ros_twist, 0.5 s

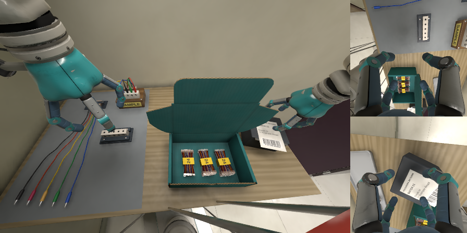R 264 -429 119, 18 -1 -98, -61 78 -12, 74, tips 0 -44 123, 43 0 123, 0 43 123, -43 0 123. L 338 84 243, 0 1 -100, 88 47 1, 73, tips 0 43 123, 43 0 124, 0 -43 124, -44 0 123. Base. Head -17 53. Camera 146 -22 438, 57 -18 -80, -30 -95 0

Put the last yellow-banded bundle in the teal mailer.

right_twist: {linear: {x: 0.237, y: 0.064, z: -0.004}, angular: {x: -0.02, y: 0.01, z: 0.10}}
right_gripper: {position: 0.074}
right_thumb: {thumb_x: 0.000, thumb_y: 0.000, thumb_z: 0.000}
right_index: {index_x: 0.000, index_y: 0.000, index_z: 0.000}
right_middle: {middle_x: 0.000, middle_y: 0.000, middle_z: 0.000}
right_ring: {ring_x: 0.000, ring_y: 0.000, ring_z: 0.000}
left_twist: {linear: {x: 0.000, y: 0.000, z: 0.000}, angular: {x: 0.00, y: 0.00, z: 0.00}}
left_gripper: {position: 0.073}
left_thumb: {thumb_x: 0.000, thumb_y: 0.000, thumb_z: 0.000}
left_index: {index_x: 0.000, index_y: 0.000, index_z: 0.000}
left_middle: {middle_x: 0.000, middle_y: 0.000, middle_z: 0.000}
left_ring: {ring_x: 0.000, ring_y: 0.000, ring_z: 0.000}
cmd_vel: {linear: {x: 0.000, y: 0.000}, angular: {z: 0.000}}
head: {pan: 0.00, tilt: 0.00}
